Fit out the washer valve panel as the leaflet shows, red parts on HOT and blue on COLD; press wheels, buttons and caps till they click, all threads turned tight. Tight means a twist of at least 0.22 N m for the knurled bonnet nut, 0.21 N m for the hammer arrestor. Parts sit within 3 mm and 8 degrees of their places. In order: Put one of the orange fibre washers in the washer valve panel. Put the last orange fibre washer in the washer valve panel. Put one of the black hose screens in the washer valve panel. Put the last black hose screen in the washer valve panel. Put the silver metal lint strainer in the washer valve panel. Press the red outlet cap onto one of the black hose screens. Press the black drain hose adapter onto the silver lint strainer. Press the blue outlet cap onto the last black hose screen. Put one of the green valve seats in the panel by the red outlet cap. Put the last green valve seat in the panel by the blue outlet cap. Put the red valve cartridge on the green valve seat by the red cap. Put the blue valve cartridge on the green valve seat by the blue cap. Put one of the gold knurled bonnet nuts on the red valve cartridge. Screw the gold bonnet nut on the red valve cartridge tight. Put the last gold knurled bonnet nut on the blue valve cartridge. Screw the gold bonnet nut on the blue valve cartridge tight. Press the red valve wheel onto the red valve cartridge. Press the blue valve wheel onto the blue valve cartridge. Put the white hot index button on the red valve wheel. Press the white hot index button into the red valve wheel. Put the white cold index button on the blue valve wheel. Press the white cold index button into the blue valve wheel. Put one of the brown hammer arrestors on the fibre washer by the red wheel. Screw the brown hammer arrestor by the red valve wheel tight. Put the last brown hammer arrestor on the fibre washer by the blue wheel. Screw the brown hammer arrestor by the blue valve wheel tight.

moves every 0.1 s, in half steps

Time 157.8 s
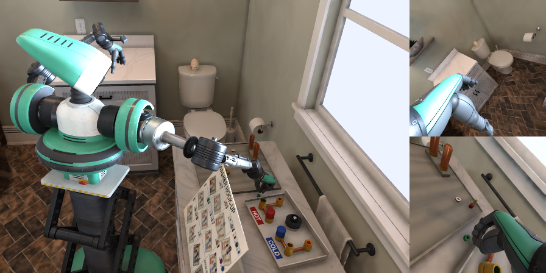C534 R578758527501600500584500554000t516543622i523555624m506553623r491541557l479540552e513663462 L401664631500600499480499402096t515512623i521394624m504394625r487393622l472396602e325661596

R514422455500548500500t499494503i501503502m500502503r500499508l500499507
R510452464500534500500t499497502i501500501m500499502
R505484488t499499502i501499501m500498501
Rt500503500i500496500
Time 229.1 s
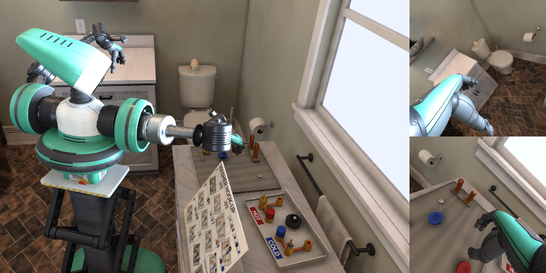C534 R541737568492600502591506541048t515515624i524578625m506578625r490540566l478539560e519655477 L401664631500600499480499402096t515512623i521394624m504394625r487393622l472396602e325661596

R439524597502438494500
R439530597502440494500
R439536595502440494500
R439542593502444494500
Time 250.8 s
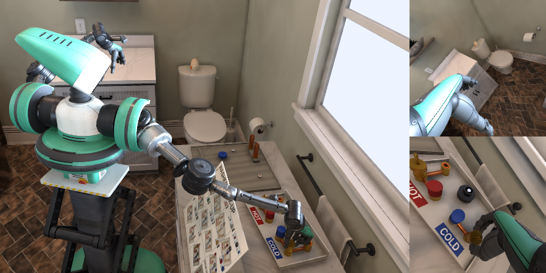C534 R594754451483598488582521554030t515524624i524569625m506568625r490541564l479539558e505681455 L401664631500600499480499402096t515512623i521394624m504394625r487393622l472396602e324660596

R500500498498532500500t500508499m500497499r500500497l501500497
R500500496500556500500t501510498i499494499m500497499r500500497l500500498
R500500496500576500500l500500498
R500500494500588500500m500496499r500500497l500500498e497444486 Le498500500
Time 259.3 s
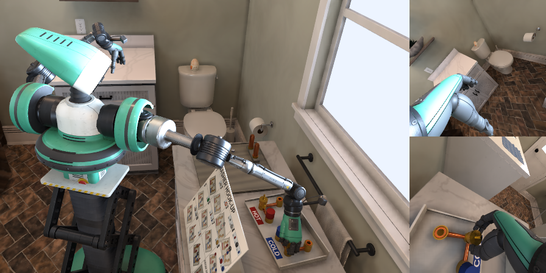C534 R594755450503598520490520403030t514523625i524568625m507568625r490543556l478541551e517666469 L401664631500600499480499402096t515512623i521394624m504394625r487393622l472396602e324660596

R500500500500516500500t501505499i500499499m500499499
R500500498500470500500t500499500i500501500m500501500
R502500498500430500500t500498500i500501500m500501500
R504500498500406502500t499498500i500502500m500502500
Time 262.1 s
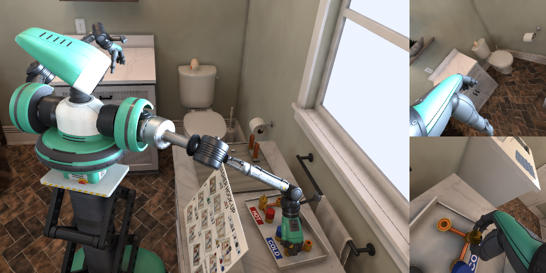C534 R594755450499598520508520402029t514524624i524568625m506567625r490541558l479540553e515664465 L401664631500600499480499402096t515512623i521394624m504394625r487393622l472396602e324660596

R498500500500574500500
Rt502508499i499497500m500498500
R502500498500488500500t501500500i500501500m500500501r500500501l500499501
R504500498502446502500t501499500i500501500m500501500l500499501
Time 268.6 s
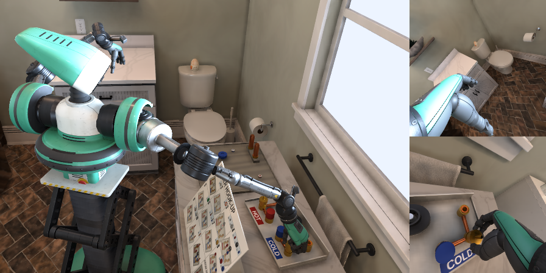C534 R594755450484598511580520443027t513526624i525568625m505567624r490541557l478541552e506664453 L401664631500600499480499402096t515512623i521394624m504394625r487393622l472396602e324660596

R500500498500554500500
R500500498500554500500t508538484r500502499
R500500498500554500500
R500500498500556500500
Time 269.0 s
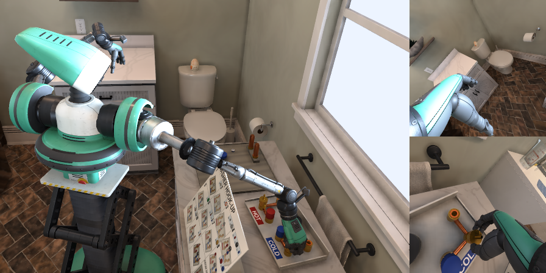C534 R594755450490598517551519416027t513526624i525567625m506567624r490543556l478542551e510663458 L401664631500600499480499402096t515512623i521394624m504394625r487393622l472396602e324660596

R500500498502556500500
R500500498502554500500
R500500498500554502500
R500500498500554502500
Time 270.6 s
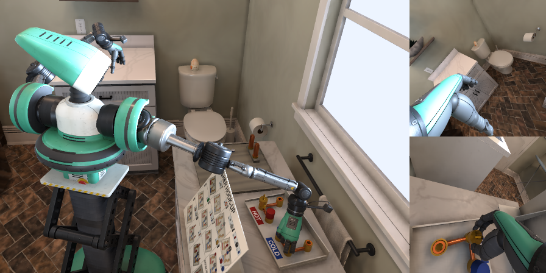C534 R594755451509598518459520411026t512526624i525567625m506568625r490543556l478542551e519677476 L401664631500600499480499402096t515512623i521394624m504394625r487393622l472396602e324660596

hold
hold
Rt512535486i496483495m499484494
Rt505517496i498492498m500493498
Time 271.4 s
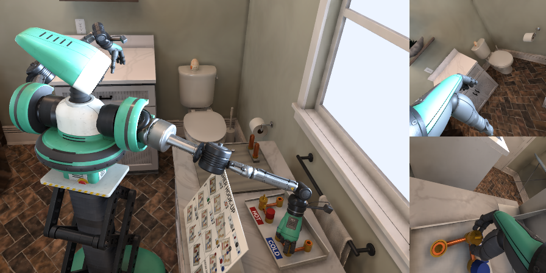C534 R594755451509598518458520411032t513523624i525569625m506570625r490543556l478542551e519678476 L401664631500600499480499402096t515512623i521394624m504394625r487393622l472396602e324660596

Rt501497499i500504500m500504500
Rt501493499i499506500m500507500r500498504l501498502
Rt501495500i499504500l501497503
Rt501498500i499501500m500502500r500498507l500498505
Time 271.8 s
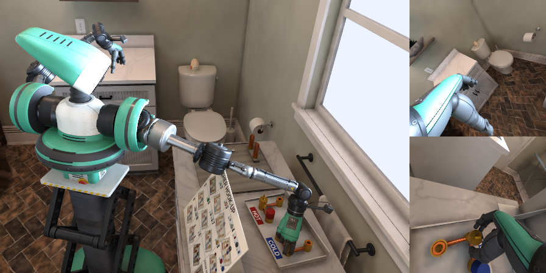C534 R594755451509598518458520411043t514517624i524575625m506577625r490541559l479539553e519678476 L401664631500600499480499402096t515512623i521394624m504394625r487393622l472396602e324660596

Rm500498500r500500504l500499503
Rr500500502l500500502
Rt500501500r500500502l501500502
hold
hold
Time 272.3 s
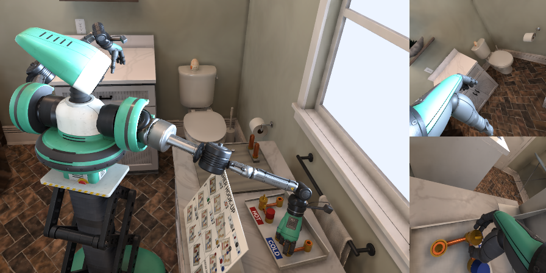C534 R594755451509598518458521411040t515519624i524574625m506574625r490541564l479539557e519678476 L401664631500600499480499402096t515512623i521394624m504394625r487393622l472396602e324660596

R500500498500480500500i500501500m500501500r500500502l500500502e489494469
R500500498500458500500
R502498496500436500500
R502498498500418500500r500499501l500500501
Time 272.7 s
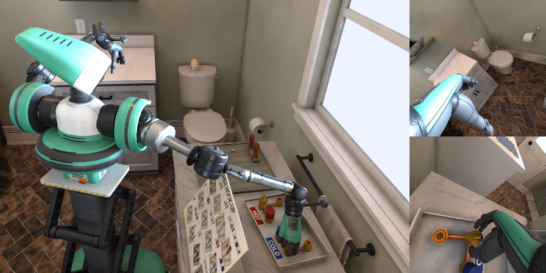C534 R594755450501598520493520402041t515519624i524575625m506575625r490541565l479539559e515674467 L401664631500600499480499402096t515512623i521394624m504394625r487393622l472396602e324660596

R502498498500410500500
R504498500500410500500
R504498502500428500500t501505500i499497500m500498500r500500499l500500499
R502500500502448500500t500500501i499500500m500501500r499500500l501500500
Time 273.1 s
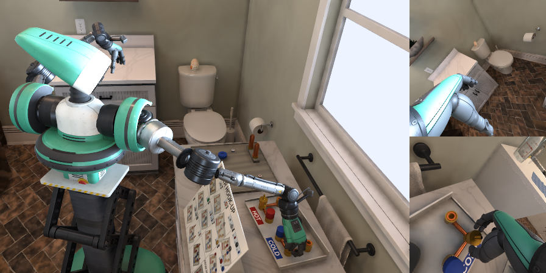C534 R594755450490598517550520415038t515521624i524574625m506574625r490540566l479539559e508670455 L401664631500600499480499402096t515512623i521394624m504394625r487393622l472396602e324660596

R500502500502472500500t501507500i500496500m500497500r500500499l500500499
Rt500498500i500501500m500500501r500500501l500500501
hold
Ri500502500m500501500
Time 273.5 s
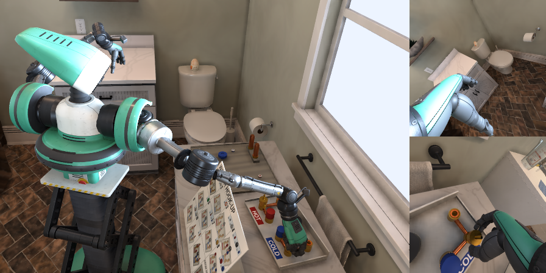C534 R594755450488598517556520420040t515520624i523574625m506574626r490540566l478539560e506670454 L401664631500600499480499402096t515512623i521394624m504394625r487393622l472396602e324660596

Rt500503500i500497500m500497500
Rt500505500i500495500m500494500
R500498500m500495500
Rt500499500i500495500m500494500
Ri501500500m500494500
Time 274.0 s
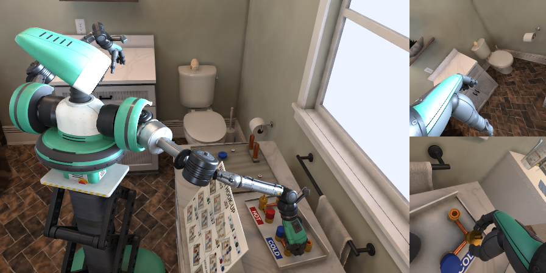C534 R594755450489598517556520420033t515522624i524570625m506569626r490540566l478539560e506670454 L401664631500600499480499402096t515512623i521394624m504394625r487393622l472396602e324660596

Rt500501500m500499500
Rt501517496i499494498m500495497r500500498l501500498
Rt502529492i498487497m500490495r500500497l501500497
Rt501520495i499491498m500492497
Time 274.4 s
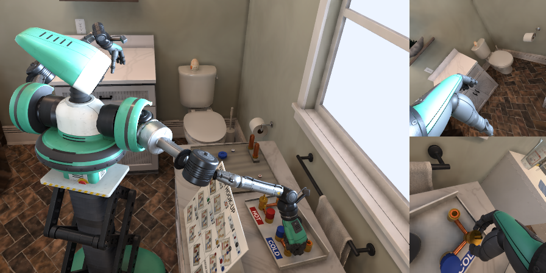C534 R594755450489598517556520420029t515524624i524568625m506567625r490540565l479539558e506670454 L401664631500600499480499402096t515512623i521394624m504394625r487393622l472396602e324660596

Rt501521494i499490497m500490496r500500497l501500497
Rt502525493i498488497m500489496r500500497
Rt502527491i498487496m499488495l501500497
Rt502531489i498486496m499486494r500500497
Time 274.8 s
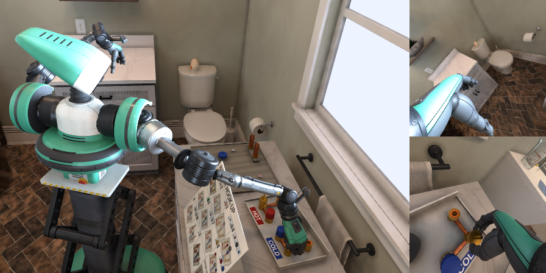C534 R594755450489598517556520419028t515524624i524568625m506567625r491540561l480539555e506670454 L401664631500600499480499402096t515512623i521394624m504394625r487393622l472396602e324660596

R500498498500502500500t503532488i498485496l500500498
R500498498500514500500t503534488i498483496m500484494r500500497l500500498
R500498498500526500500t503537485i497482494m500482493l500501498
R498500498500540500500t504538484i497481493r499501498e513510517 Le500500500
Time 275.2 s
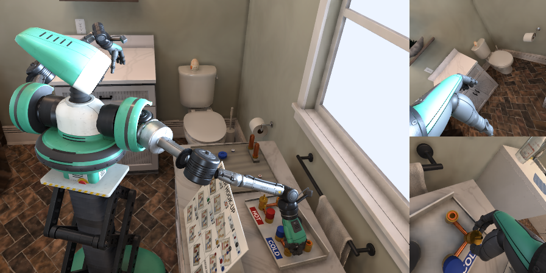C534 R594755450492598518544520413027t512525624i524567625m506567625r491540558l479540552e507671455 L401664631500600499480499402096t515512623i521394624m504394625r487393622l472396602e324660596

R498500498500552500500t506538484i497482494m500481492l500501499
R496498498500556500500t509538484l500501499
R494498498500554500500t512538484r500501499
R496498500500540502500
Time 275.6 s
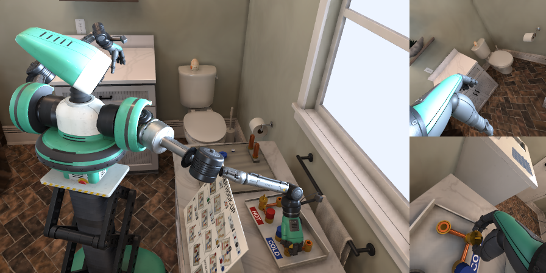C534 R594755450500598519508519402026t507525623i525565625m508567625r490541557l479541551e511673460 L401664631500600499480499402096t515512623i521394624m504394625r487393622l472396602e324660596

R498498500500526502500t516539484r500501499l500501499
R498498500502520500500
R498498500502520500500t518539484m497480491r500502499
R500498500500500500500
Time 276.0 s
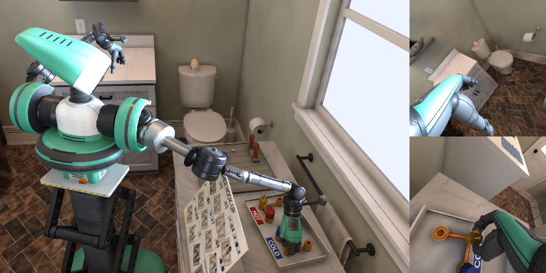C534 R594755450502598519495519402025t507525624i525565625m508566625r490542556l478542551e513674464 L401664631500600499480499402096t515512623i521394624m504394625r487393622l472396602e324660596

Rt519539483
hold
Rt519539482i496483494m498482492
hold
hold
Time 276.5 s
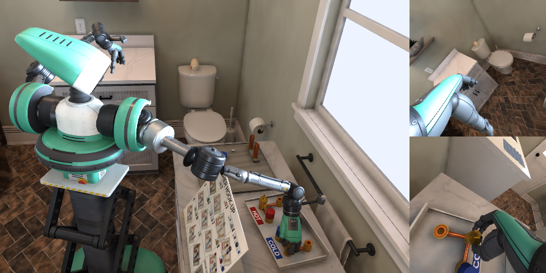C534 R594755450501598519499519402025t509526624i525566625m506565625r490543556l478542551e513673463 L401664631500600499480499402096t515512623i521394624m504394625r487393622l472396602e324660596

R502500498502510500500
R502500498504524500500t520539482i495481493m500484493
R504500500504524500500
R504500500502514500500
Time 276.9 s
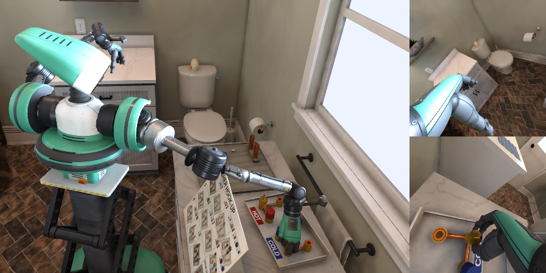C534 R593755450504598520487520403025t510525624i524566625m505564624r490543556l478542551e514674465 L400664631500600499480499402096t515512623i521394624m504394625r487393622l472396602e324660596

hold
hold
R502502500500500500500
hold
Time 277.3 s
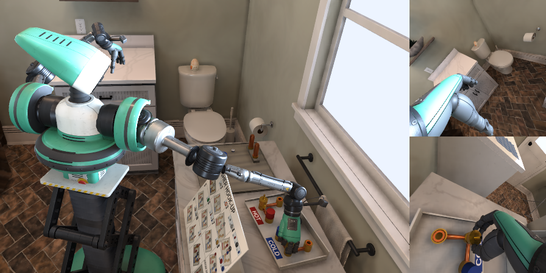C534 R593755450504598519486519403025t510525624i524567625m505564624r490543556l478542551e514674465 L400664631500600499480499402096t515512623i521394624m504394625r487393622l472396602e324660596

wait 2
Rt517533487i497484494m500488495
R504500498t507513497i499494498m500495498
R506498498t500499500i500501500m500501500
R506498500502502500500t500499500m500501500
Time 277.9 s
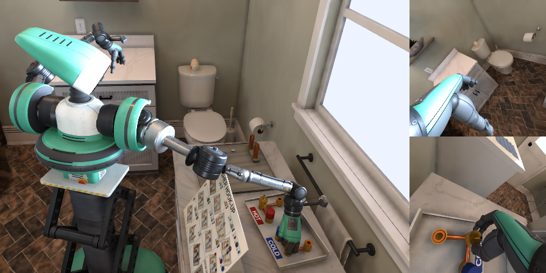C534 R594755450504598519486520403029t509523624i524567625m505566625r490543556l478542551e514674466 L401664631500600499480499402096t515512623i521394624m504394625r487393622l472396602e324660596

R504498500502502500500t501499500i500502500m500501500
Rt502499500i500503500m500502500
Rt502496500i500505500m500505500r500500501l500500501
Rt505494500i500507500m501509500r500498504l500499503
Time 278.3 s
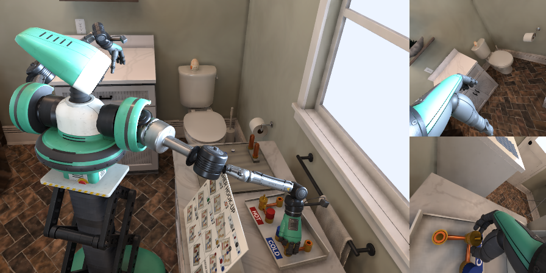C534 R594755450504598520485520403036t510520624i524572625m505570625r490543556l478542551e515674466 L401664631500600499480499402096t515512623i521394624m504394625r487393622l472396602e324660596

Rt505495500i500504500m501508500r500499503l501497504
Rt504499500m501504500r500498506l501498505
Rt501502500r500499505l500499503
Rr500500504l500500502
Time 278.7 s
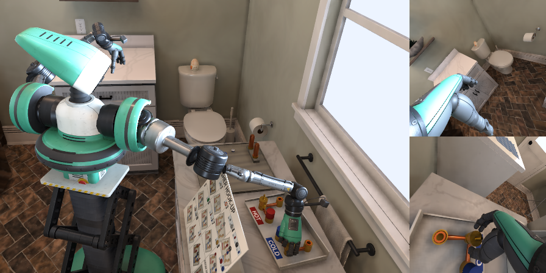C534 R594755450504598520485520403043t515517624i524575625m506575625r490541563l478539556e515674466 L401664631500600499480499402096t515512623i521394624m504394625r487393622l472396602e324660596

Rt500502500r500500502l500500502
R500500500r500500502
Rl500500502
R500498500t500497500i500503500m500503500r500500502l500500502
R498478502t500492500i500509500m500508500
R494454506500496500500
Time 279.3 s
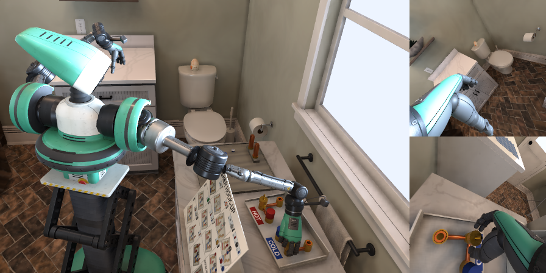C534 R594753450504598520485520403047t515516624i524578625m506578625r490541566l478539559e514674465 L401664631500600499480499402096t515512623i521394624m504394625r487393622l472396602e324660596

R481434521498484500500
R468424542498470498500
R455436568496462496500
R444460587496456496500
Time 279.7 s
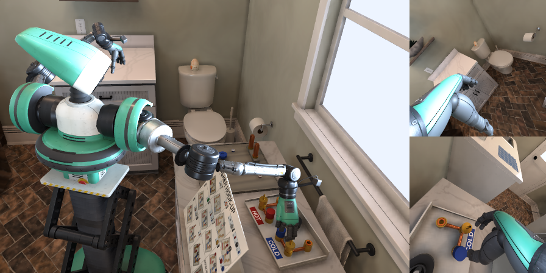C534 R588739459502598518505518402058t515511624i524584625m506583625r490541566l478539559e506664453 L401664631500600499480499402096t515512623i521394624m504394625r487393622l472396602e324660596

R439480599496454498500
R439492603496452498500e475486477
R441500603494450498500e483490485
R441504603496450498500e492492494
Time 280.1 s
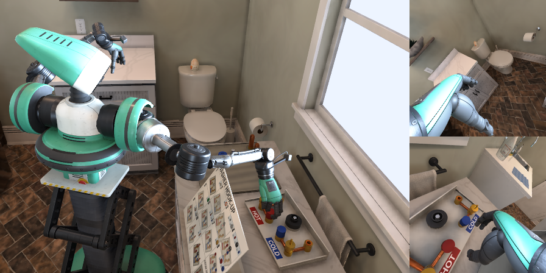C534 R575736481499599514540513409058t515511624i524584625m506583625r490541566l478539559e500660448 L401664631500600499480499402096t515512623i521394624m504394625r487393622l472396602e324660596

R439506603496450498500e500492500
R441508601496448498500
R441510601496448496500
R441512601494450496500
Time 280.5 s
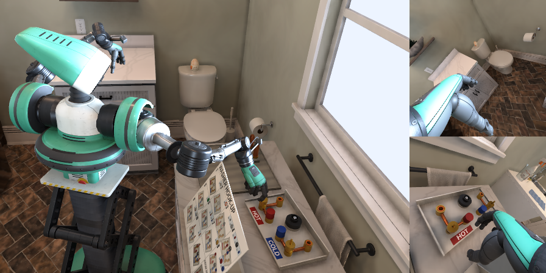C534 R562738503498600509572508431058t515511624i524584625m506583625r490541566l478539559e502658449 L401664631500600499480499402096t515512623i521394624m504394625r487393622l472396602e324660596

R441512601494450498500
R439514601496450498500e529506529
R439518597496452496500e532512538
R439522595496454496500
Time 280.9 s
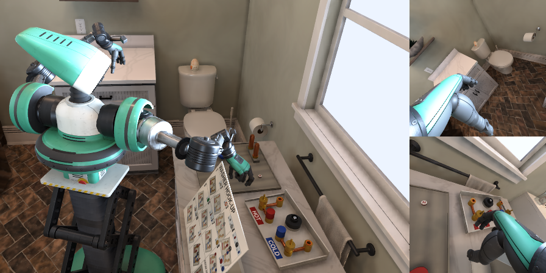C534 R549741525498600503592503462058t515511624i524584625m506583625r490541566l478539559e509658456 L401664631500600499480499402096t515512623i521394624m504394625r487393622l472396602e324660596

R438528591496458498500
R436534585496460498500
R443538569498468498500
R453540552498478498500
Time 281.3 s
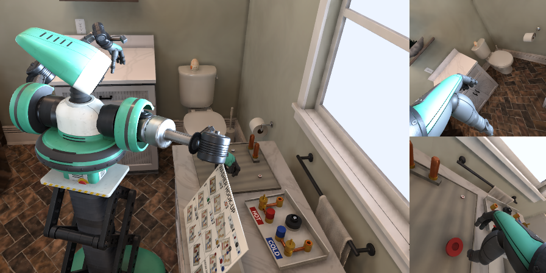C534 R536749543500600500600500490058t515511624i524584625m506583625r490541566l478539559e517661470 L401664631500600499480499402096t515512623i521394624m504394625r487393622l472396602e324660596

R470538533500488500500
R483534515
R494520504
R498506500500500500500
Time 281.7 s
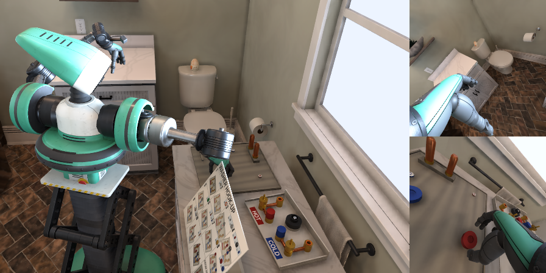C534 R531756548500600500600500496058t515511624i524584625m506583625r490541566l478539559e520664477 L401664631500600499480499402096t515512623i521394624m504394625r487393622l472396602e324660596

hold
hold
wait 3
R502498502
hold
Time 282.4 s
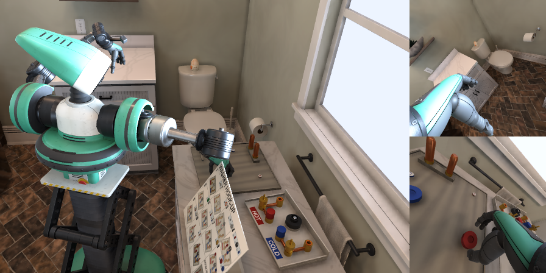C534 R531756548500600500600500496058t515511624i524584625m506583625r490541566l478539559e521664478 L401664631500600499480499402096t515512623i521394624m504394625r487393622l472396602e324660596

hold
hold
R498518498
R498534498t500503500i500496500m500498500
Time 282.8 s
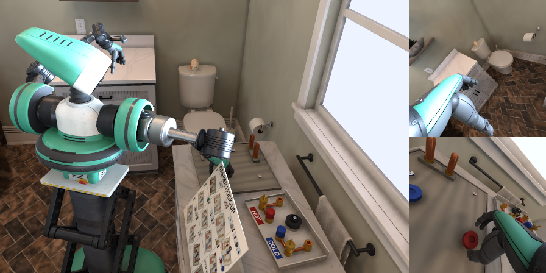C534 R531758548500600500600500496058t515511624i524583625m506583625r490541566l478539559e521664478 L401664631500600499480499402096t515512623i521394624m504394625r487393622l472396602e324660596

R498534498t501505500i500498500m500499500
R500526500t501511500i500495501m500496500r500500498l501500499
R500516500t500501500i500499500m500499500r500499500l501500500
Rt500507500i500495500m500496500r500500499l500500499
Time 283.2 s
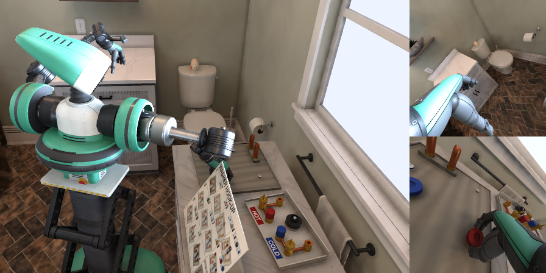C534 R531763548500600500600500496048t515517624i524579625m506581625r490540565l479539559e522665482 L401664631500600499480499402096t515512623i521394624m504394625r487393622l472396602e324660596

Rt500496500i500501500m500499500r500500501l500500501
Rt500501500i500498500m500498500
Rt500503500i500495500m500496500
Rt500504500i500495500
Rt500504500i500495500m500496500
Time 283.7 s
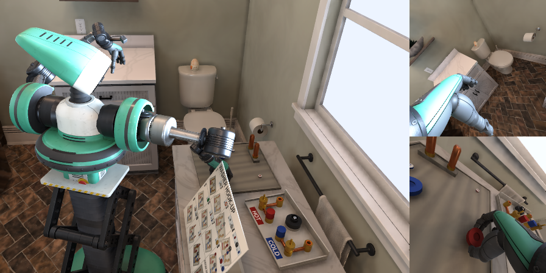C534 R531763548500600500600500496042t515519624i524576625m506576625r490541566l479539560e522665482 L401664631500600499480499402096t515512623i521394624m504394625r487393622l472396602e324660596

Rt500499500i500501500m500496500
Rt500501500i500499500m500500501
Rt500508499i499496500m500498500r500500499l500500499
Rt501516497i499492499m500495498r500500497l500500497
Rt501520496i499490498m500492497l501500497
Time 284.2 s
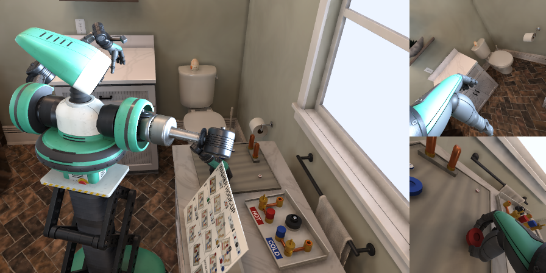C534 R531763548500600500600500496039t515521624i524575626m506575625r491541564l479539558e522665482 L401664631500600499480499402096t515512623i521394624m504394625r487393622l472396602e324660596

Rr500500497
Rt502519496i499489498m500491498r499500497l501501497
hold
Rr500500497
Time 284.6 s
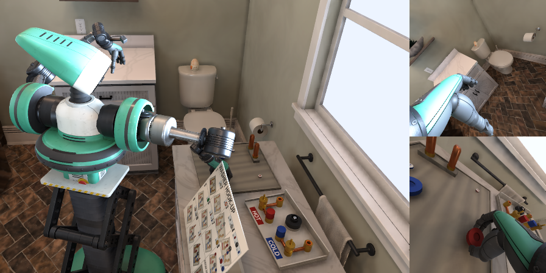C534 R531763548500600500600500496038t515521624i524574625m506574625r490540561l479540555e522665482 L401664631500600499480499402096t515512623i521394624m504394625r487393622l472396602e324660596

R500496498r500501497l500500498
R510478490500506500500
R523458481500514500500r500501497l500500498
R542442464500528500500
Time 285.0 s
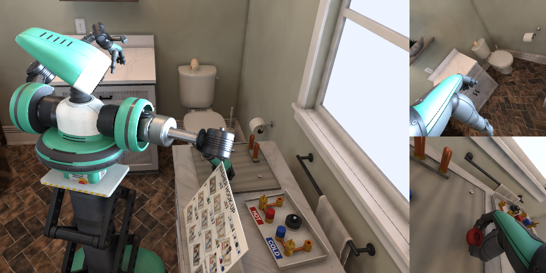C534 R535757545500600500599500488038t515521624i524574625m506574625r490541558l479540553e521664478 L401664631500600499480499402096t515512623i521394624m504394625r487393622l472396602e324660596

R561434447500540500500e477486445
R571436437500548500500r500501498l500501499e475492445
R575440432500554500500e478498459
R580448428498558500500
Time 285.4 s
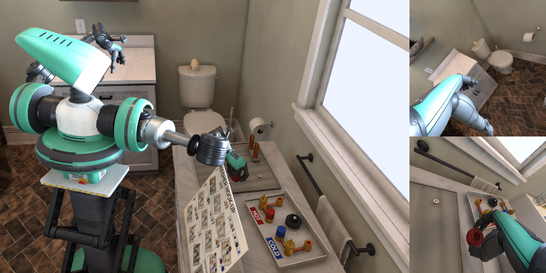C534 R550743531500600500588500452038t515521624i524574625m506574625r490542556l478541551e516661467 L401664631500600499480499402096t515512623i521394624m504394625r487393622l472396602e324660596

R584452428498558500500
R584460428500554500500
R582468428500550498500
R575484438498542498500
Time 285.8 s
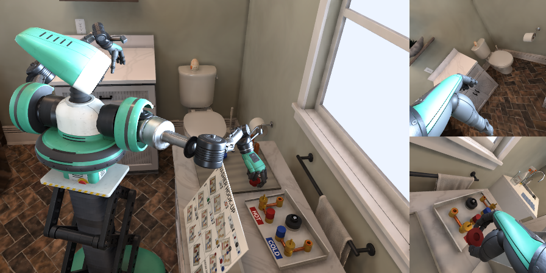C534 R568735515500600500562500421038t515521624i524574625m506574625r490542556l478541551e514661463 L401664631500600499480499402096t515512623i521394624m504394625r487393622l472396602e324660596

R563498449498534500500e506510508
R542514468500520500500
R523522483500510498500
R510516492
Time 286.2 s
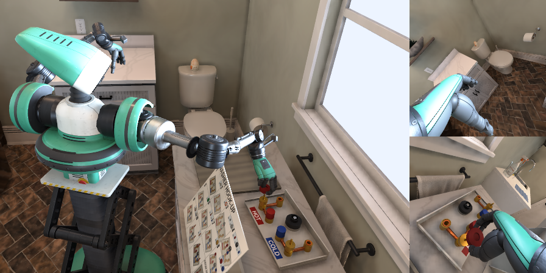C534 R576739509499600500550501414038t515521624i524574625m506574625r490542556l478541551e515662466 L401664631500600499480499402096t515512623i521394624m504394625r487393622l472396602e324660596

hold
hold
hold
R500502500
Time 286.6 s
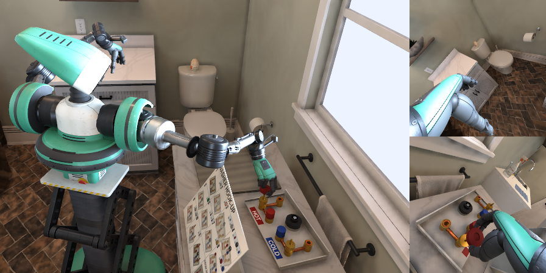C534 R576739509500600500550500414038t515521624i524574625m506574625r490542556l478541551e515663466 L401664631500600499480499402096t515512623i521394624m504394625r487393622l472396602e324660596

R502504500
R502508500
R500510500
R500510500
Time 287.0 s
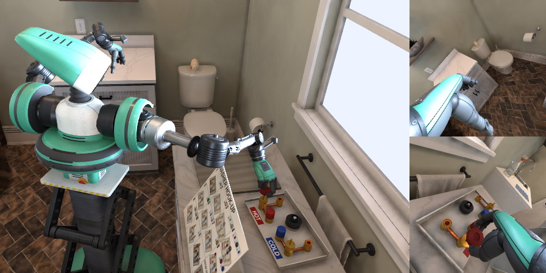C534 R577741509500600500550500414038t515521624i524574625m506574625r490542556l478541551e516663467 L401664631500600499480499402096t515512623i521394624m504394625r487393622l472396602e324660596

R500510498
R500510498
R500510500
R500508502
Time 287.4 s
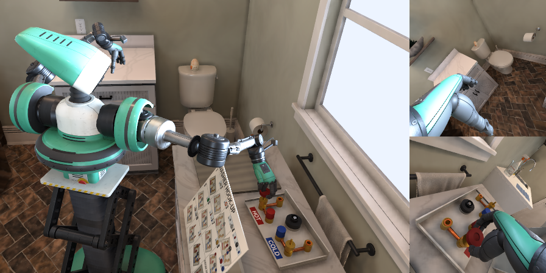C534 R577743508500600500550500414038t515521624i524574625m506574625r490542556l478541551e516663467 L401664631500600499480499402096t515512623i521394624m504394625r487393622l472396602e324660596

hold
hold
hold
R500502500t504528492i498485497m500487496r499501500l500501500
R500506500t505538486i497480495m499482494
